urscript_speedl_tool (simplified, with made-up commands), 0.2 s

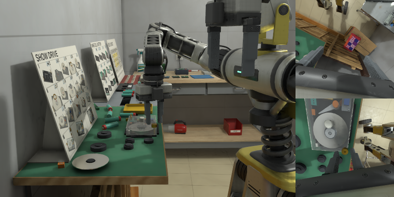R 17 283 936, 0 100 0, 95 0 31, 30. L 153 64 557, 0 100 0, 27 0 -96, 110. Base. Camera 1348, 0 22 98, 100 2 0

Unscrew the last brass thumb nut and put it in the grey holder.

right: speedl(in_tool([0.002, -0.001, 0.039, 0.00, 0.00, 0.35]), a=5)
right: rq_move(186)
left: speedl(in_tool([0.000, 0.000, 0.000, 0.00, 0.00, 0.00]), a=5)
left: rq_move(0)
set_base([0.000, 0.000, 0.00])
